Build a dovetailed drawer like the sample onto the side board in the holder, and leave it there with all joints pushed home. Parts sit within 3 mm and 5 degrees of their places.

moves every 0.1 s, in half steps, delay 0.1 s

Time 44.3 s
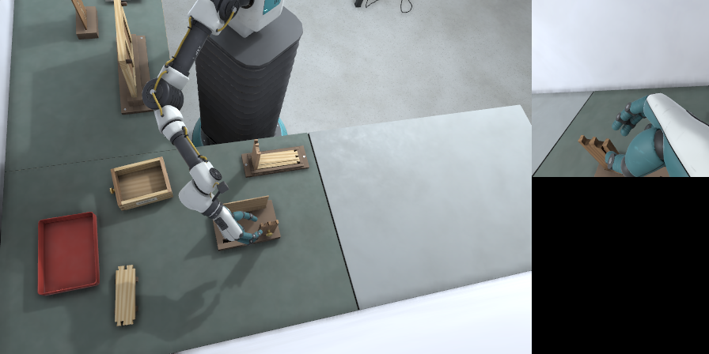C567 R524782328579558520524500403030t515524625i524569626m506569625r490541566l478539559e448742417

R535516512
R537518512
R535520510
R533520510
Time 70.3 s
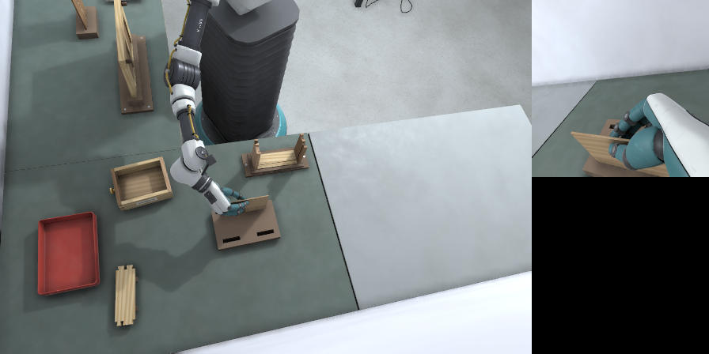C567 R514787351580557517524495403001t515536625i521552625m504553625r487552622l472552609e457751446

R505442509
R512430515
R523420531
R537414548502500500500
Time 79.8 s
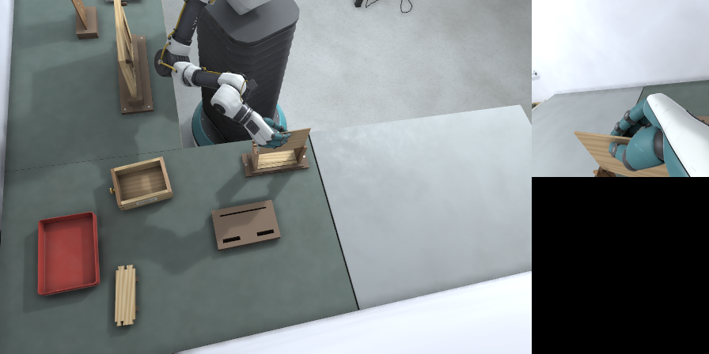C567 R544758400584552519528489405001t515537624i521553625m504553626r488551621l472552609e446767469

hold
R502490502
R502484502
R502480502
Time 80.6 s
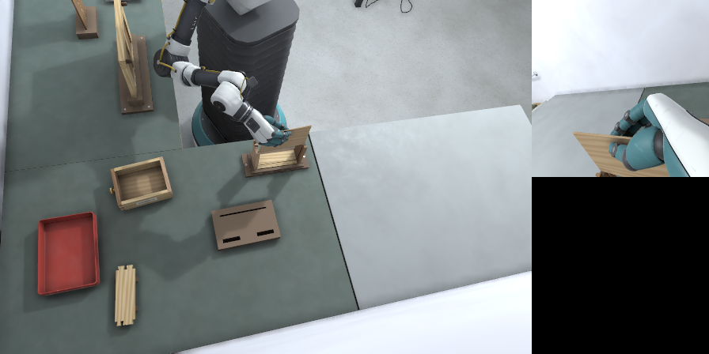C567 R544754400583552519528489405001t515537624i521553625m504553626r488551621l472552609e445765468

hold
R502498502498504500500
R502500504498508502500
R502502504500510502500
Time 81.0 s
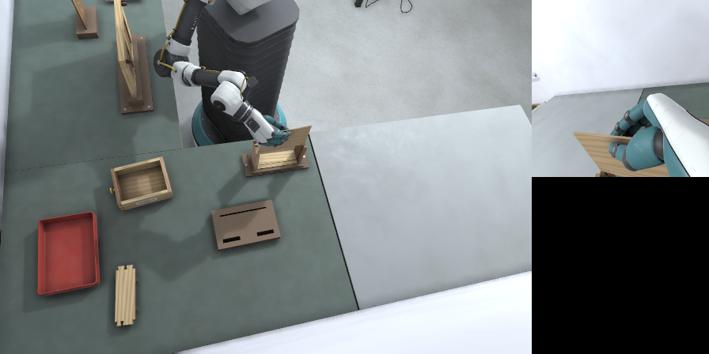C567 R544755400584552516526489404001t515537624i521553625m504553626r488551621l472552609e446767469

R502500504500508502500
R502500504500506502500
hold
R502498502
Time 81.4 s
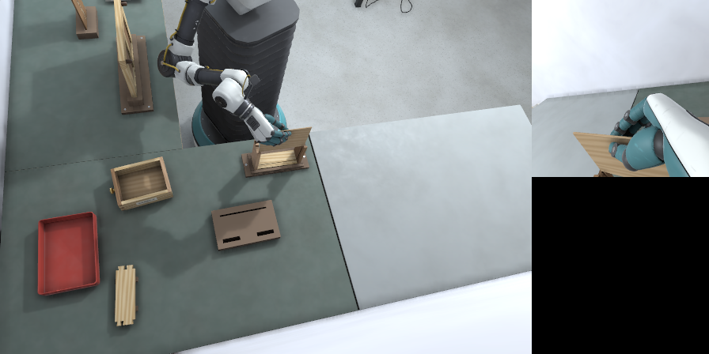C567 R544755400584553513522489403001t515537624i521553625m504553626r488551621l472552609e448769471

hold
hold
R502498500500498500500
R502500500
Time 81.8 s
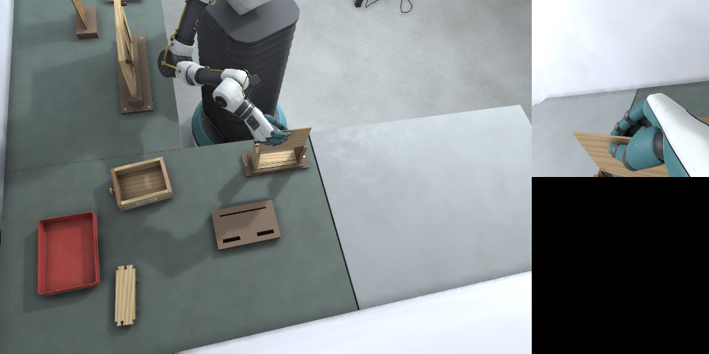C567 R544755400584553513522489403001t515537624i521553625m504553626r488551621l472552609e448769471

R500502500500498500500t500505499m500498499
hold
R502500502
R502500502
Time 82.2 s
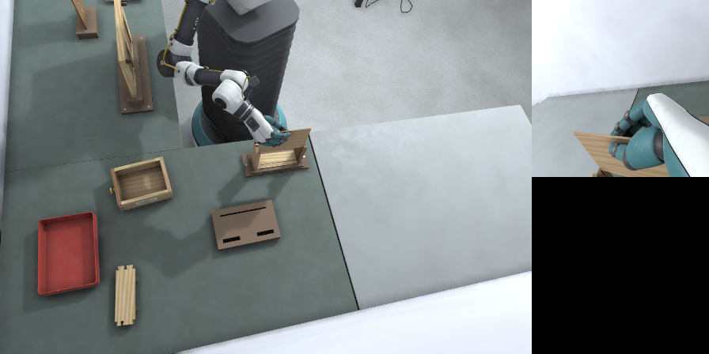C567 R544756400584553514523489403001t515537624i521553625m504552626r488551621l472552609e447768471

R502500502
R502500502
R502500502
R502502502
hold
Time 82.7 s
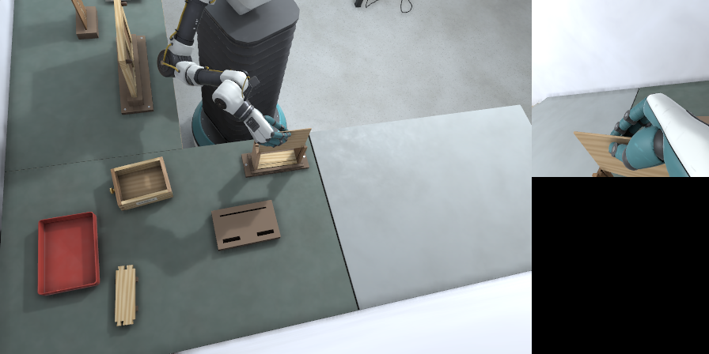C567 R544756400584553514523489403001t515537625i521553625m504552625r488551621l472552609e447768471

R502504502
R502506502
R502506500
R502504500
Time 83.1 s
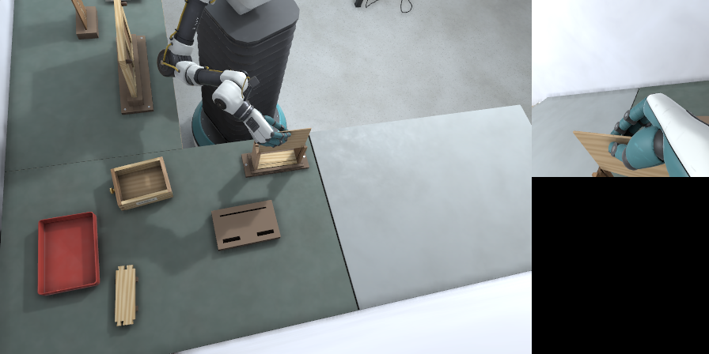C567 R544757400584553514523489403000t516537625i521553625m504552625r488551621l472552609e447769471

Rt498504499
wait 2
R502496502
R502492502
R502488502
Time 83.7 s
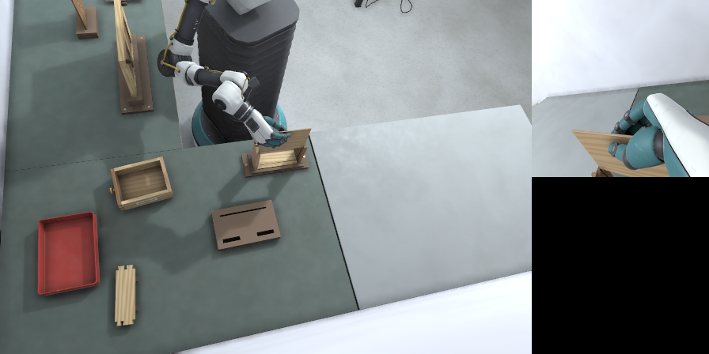C567 R544757400584553514523489403001t515537625i521553625m504552625r488551621l472552609e447769471

R504486502
R502488502
R502492502
hold
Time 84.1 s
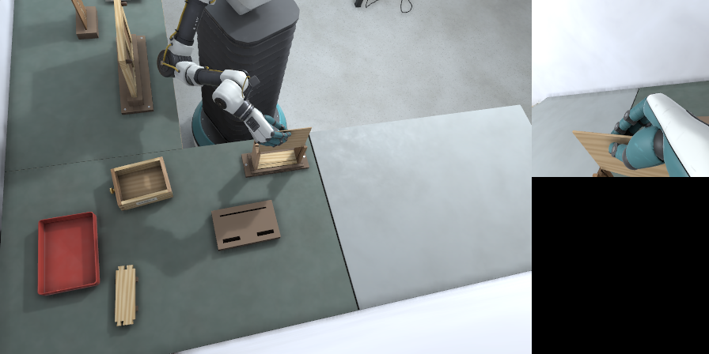C567 R544756400584553514523489403001t515537625i521553625m504552625r488551621l472552609e447768471

hold
R504500502502498500500
R504504502504498500500
R504504500
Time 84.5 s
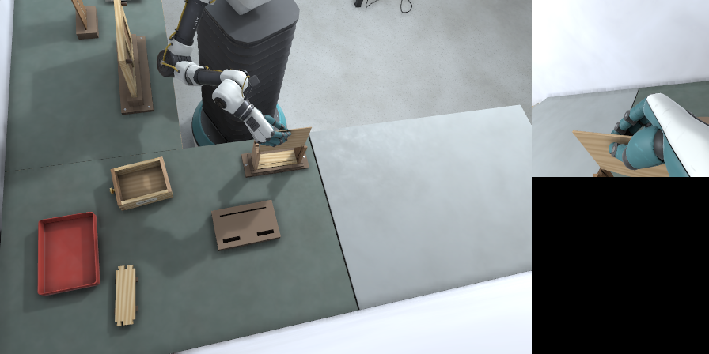C567 R544756400584553515524490403001t515537625i521553625m504552625r488551621l472552609e447768470

R502502500
R502500502
R502500502
R502500502
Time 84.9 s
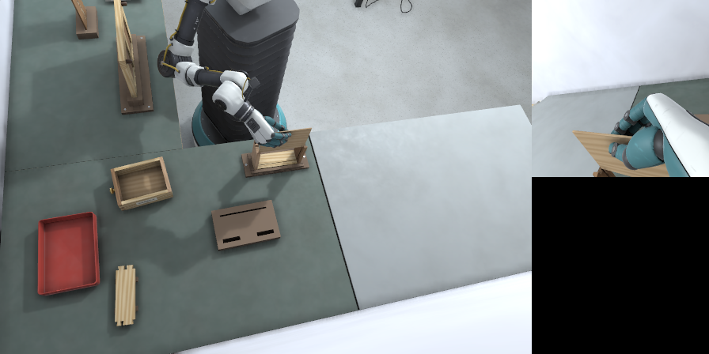C567 R544757400583553516524491403001t515537625i521553625m504552625r488551621l472552609e448768470

R502500502
R502500502
R502500502
R502502502
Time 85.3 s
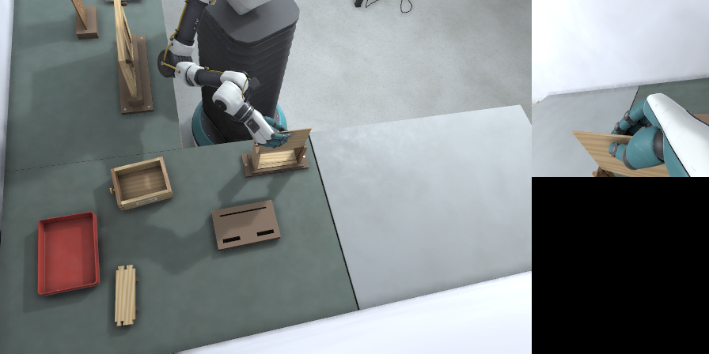C567 R544757400583553516524491403001t515537625i521553625m504552625r488551621l472552609e448768471

hold
R502502502
R502502502
hold
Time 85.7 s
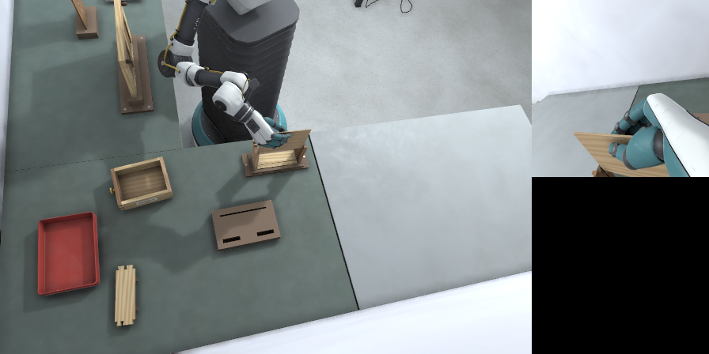C567 R544758400583553516524491403001t515537625i521553625m504552625r488551621l472552609e448769471

hold
hold
R502490502
R502484502
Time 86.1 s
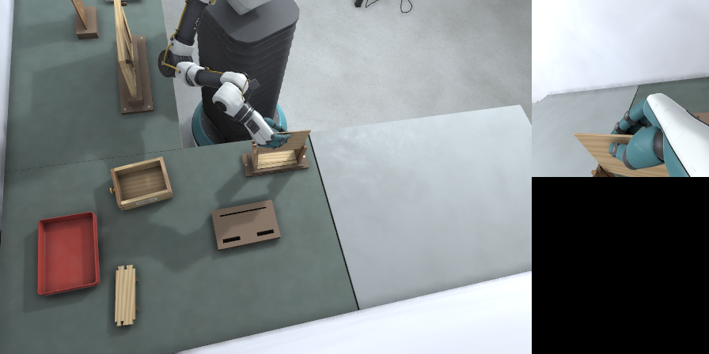C567 R544758400583553516524491403001t515537625i521553625m504552625r488551621l472552609e448769471

R502480502
R502480502
R500480502
R500482502
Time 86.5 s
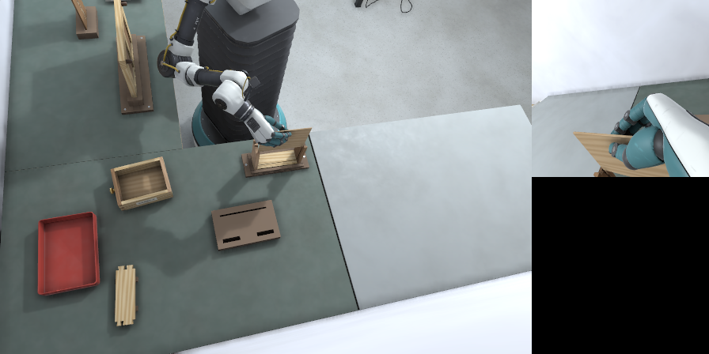C567 R544755400583553516524491403001t515537625i521553625m504552625r488551621l472552609e447768469

R502486502
hold
hold
R502498502
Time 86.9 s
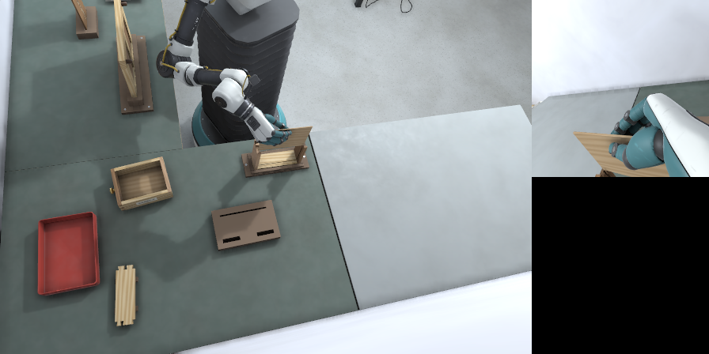C567 R544754400583553516524491403001t515537625i521553625m504552625r488551621l472552609e447767469

hold
hold
hold
hold
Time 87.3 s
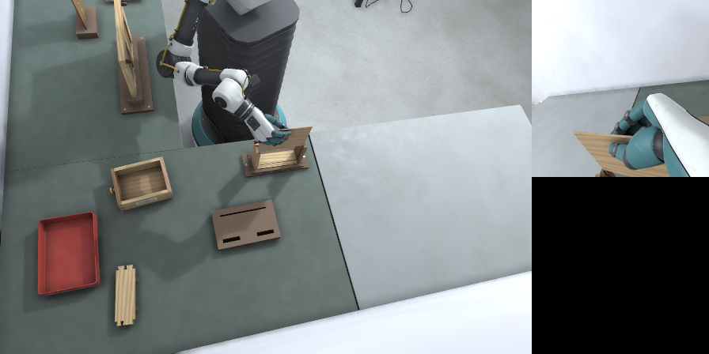C567 R544754400583553516524491403001t515537625i521553625m504552625r488551621l472552609e447767469

hold
R502498502501500494500
R500498502503500492500
R500508502503500492500
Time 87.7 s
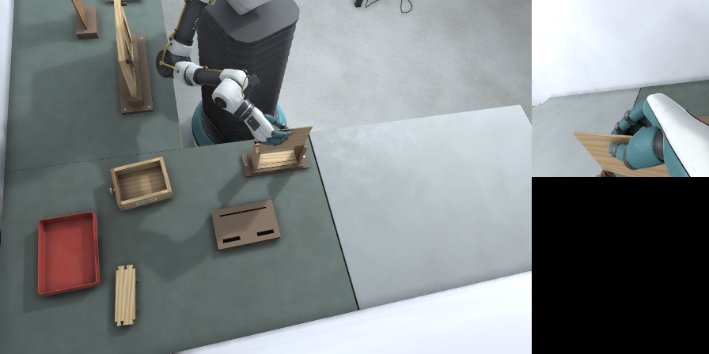C567 R544754400585550516524491403001t515537625i521553625m504552625r488551621l472552609e446767469

R500514502
R502514502
hold
hold
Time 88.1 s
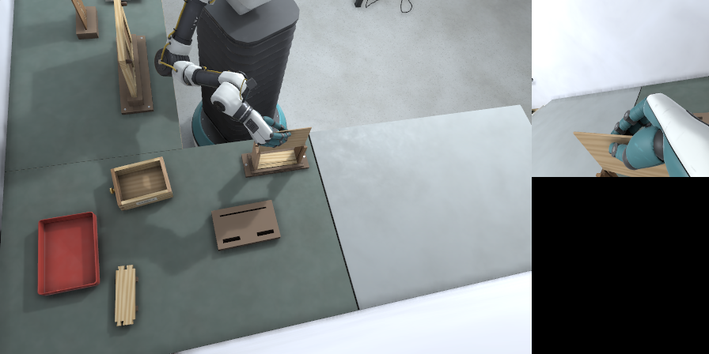C567 R544756400586549517524491403001t515537625i521553625m504552625r488551621l472552609e446767471

Rt500506498i500498499
hold
hold
hold
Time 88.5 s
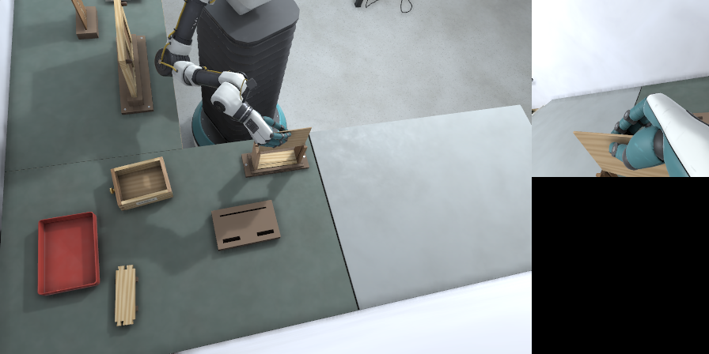C567 R544756400586549517524491403001t515538624i521554625m504552625r488551621l472552609e446767471

R502498502
hold
R502500502
R502500502
R502502502
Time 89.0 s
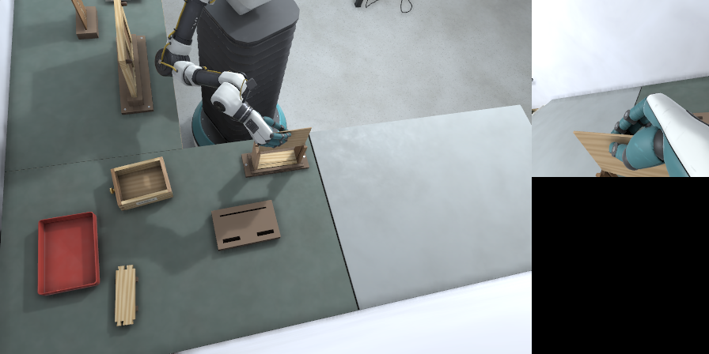C567 R544757400586549516524491403001t515538624i521554625m504552625r488551621l472552609e446768471

hold
R502500502
R502500502
R502502502
hold
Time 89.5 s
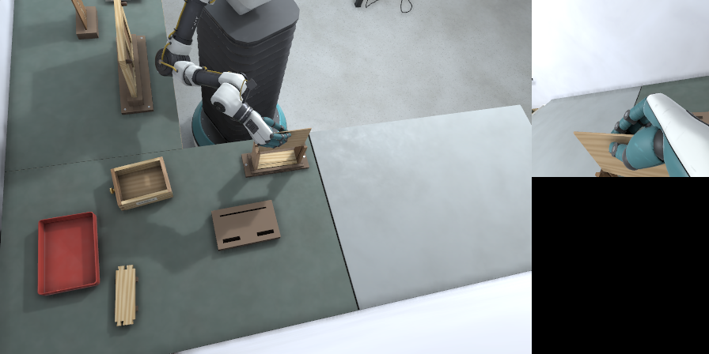C567 R544757400586549516524491403000t515538624i521554625m504552625r488551621l472552609e446768471

R502504500
R502506500500500502500
hold
hold
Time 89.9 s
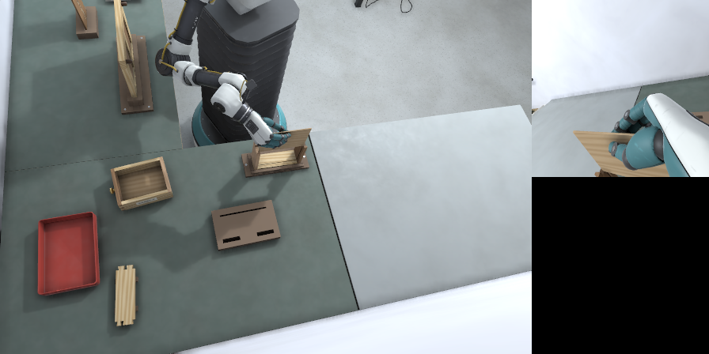C567 R544758400586549516524491403000t516538624i521554625m504552625r488551621l472552609e446768471

hold
R502498502
R502492502
R502488502
R502486500
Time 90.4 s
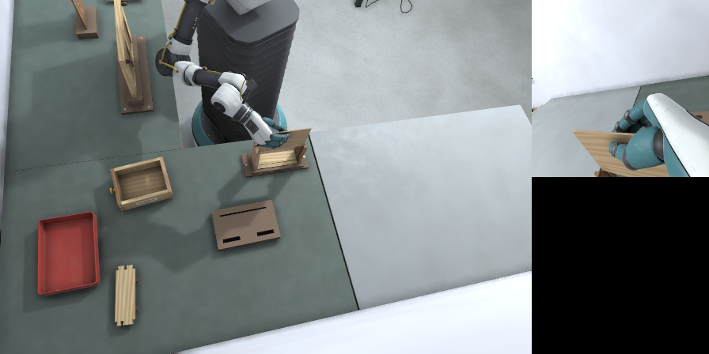C567 R544757400585549516524491403000t515538624i521554625m504553625r488551621l472552609e446768471

hold
Rt498504499i500496499
hold
hold
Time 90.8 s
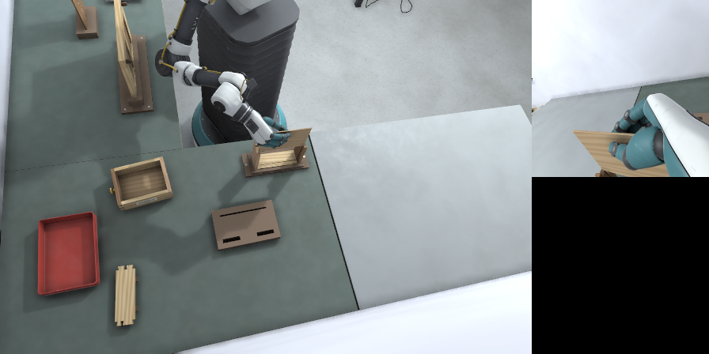C567 R544757400585549516524491403001t515537625i521553625m504552625r488551621l472552609e446767470

R502498504498498500500
R502498504496498498500
R501500506
R502500504496500498500
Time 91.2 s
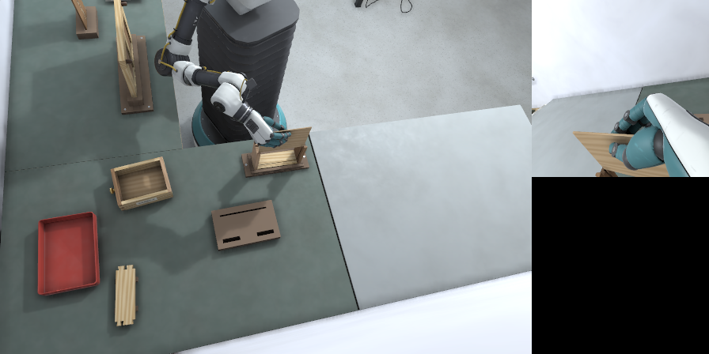C567 R544757400586549516524490404001t515537625i521553625m504552625r488552621l472552609e445767471

R502500504
R502500502
R502500502
R502500502
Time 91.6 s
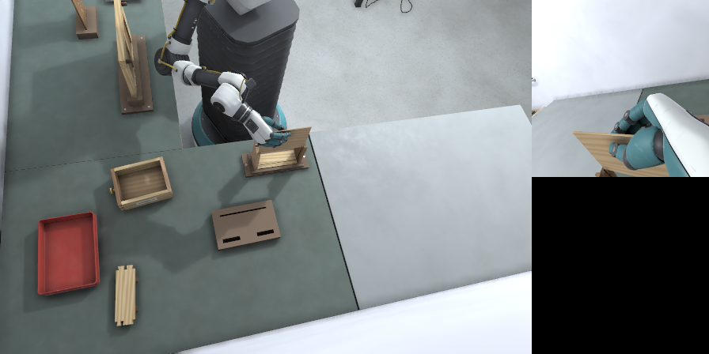C567 R544757400586548516524488404001t515537625i521553625m504552625r488552621l472552609e445768472

R502500502t500505498i499498499
R502500502
R502502502
hold
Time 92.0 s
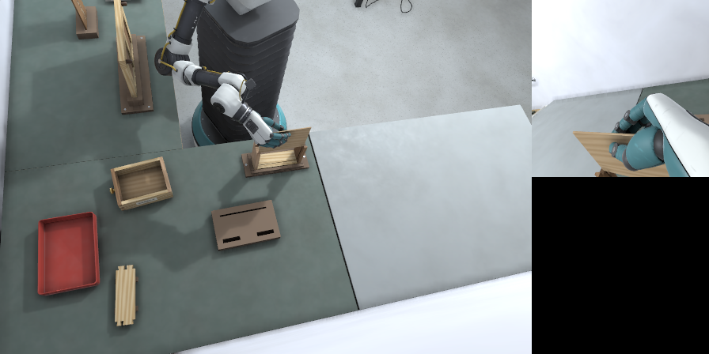C567 R544758400586548516524488404001t515537624i521554625m504552625r488552621l472552609e445768472

R502502502
hold
R502502502
R502502502
